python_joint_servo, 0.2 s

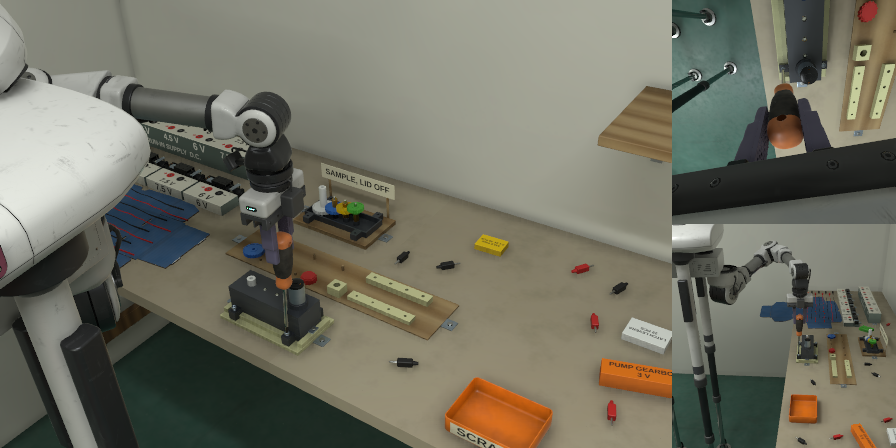R joints -56 108 79 132 69 86 13, 571 -82 205, -1 -1 -100, 100 0 -1, 31. Torso joints 642. Camera -229 -677 892, 72 44 -55, 49 -87 -6
arm.servo_j([-0.977, 1.890, 1.378, 2.299, 1.198, 1.494, 0.228])
arm.gripper.move(0.031)
torso.move(0.642)

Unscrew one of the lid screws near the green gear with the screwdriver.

arm.servo_j([-0.972, 1.899, 1.392, 2.292, 1.201, 1.486, -0.315])
arm.gripper.move(0.022)
torso.move(0.641)
